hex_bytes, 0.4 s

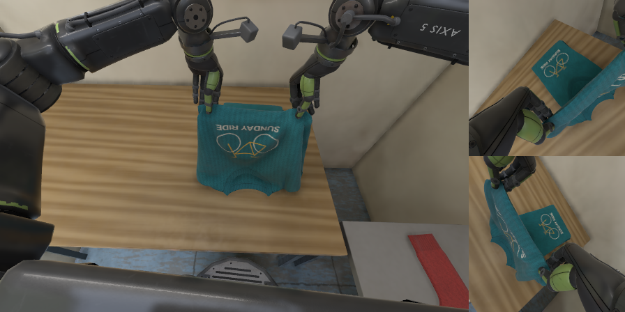R 168 327 358, 15 90 -40, -30 43 85, 0, tips 27 50 120, 18 63 126, 5 51 124, -12 50 122, -27 52 109. L -60 337 393, -9 90 -42, -18 -43 -88, 2, tips 13 -31 123, 21 -48 125, 3 -49 126, -13 -48 122, -28 -49 110. Base. Head 6 54. Camera 627, 0 82 58, 100 0 0

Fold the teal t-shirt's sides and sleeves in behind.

8087E98047F58007FFFFF800800800800800800800800800800800800800800800803823801800800800FF1800800800800800800800800800800800800800800800800800800800800
